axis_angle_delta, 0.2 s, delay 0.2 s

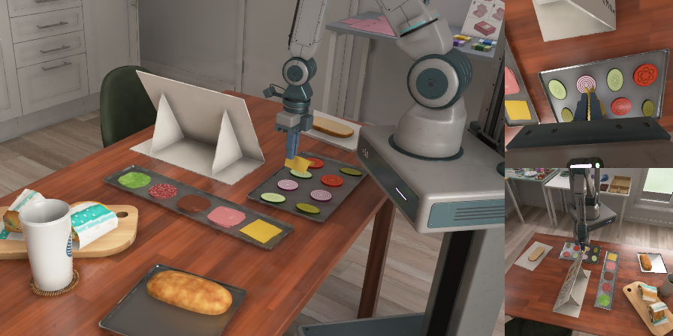R 308 -213 96, 1 1 -100, -73 -69 -1, 4. Base. Camera 700 1059 717, -20 -87 -45, -98 20 5

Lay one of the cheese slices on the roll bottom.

position: -5.9 -8.5 0.7; rotation: -0.01 0.17 -0.99 2.0; gripper: 0.4
base: 0.0 0.0 0.0
